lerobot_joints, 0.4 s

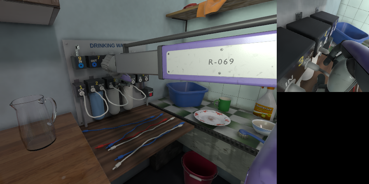R joints -9 87 200 -47 -70 112, 833 -13 243, 44 -4 -90, 9 -99 9, 7, tips 17 29 104, 18 67 105, 7 34 81, -8 31 75, -18 32 69. Torso joints 708. Base. Camera 128 370 462, 77 -56 -31, -60 -80 -3
{"j1.pos": -8.7, "j2.pos": 86.6, "j3.pos": 200.2, "j4.pos": -46.6, "j5.pos": -69.9, "j6.pos": 111.5, "grip.pos": 7, "thumb_x.pos": 17.2, "thumb_y.pos": 29.1, "thumb_z.pos": 103.9, "index_x.pos": 17.9, "index_y.pos": 67.1, "index_z.pos": 105.0, "middle_x.pos": 6.8, "middle_y.pos": 34.4, "middle_z.pos": 80.7, "ring_x.pos": -8.1, "ring_y.pos": 30.6, "ring_z.pos": 74.7, "little_x.pos": -18.3, "little_y.pos": 31.5, "little_z.pos": 68.8, "t1.pos": 708.0, "forward.pos": 0.0, "left.pos": 0.0, "turn_left.pos": 0.0}

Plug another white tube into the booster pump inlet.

{"j1.pos": -8.7, "j2.pos": 86.7, "j3.pos": 198.9, "j4.pos": -46.6, "j5.pos": -70.0, "j6.pos": 111.4, "grip.pos": 9, "thumb_x.pos": 17.1, "thumb_y.pos": 27.7, "thumb_z.pos": 103.7, "index_x.pos": 17.7, "index_y.pos": 67.2, "index_z.pos": 105.1, "middle_x.pos": 5.8, "middle_y.pos": 36.0, "middle_z.pos": 86.0, "ring_x.pos": -9.1, "ring_y.pos": 31.4, "ring_z.pos": 77.4, "little_x.pos": -17.7, "little_y.pos": 32.1, "little_z.pos": 70.5, "t1.pos": 708.1, "forward.pos": 0.2, "left.pos": -0.1, "turn_left.pos": 0.0}
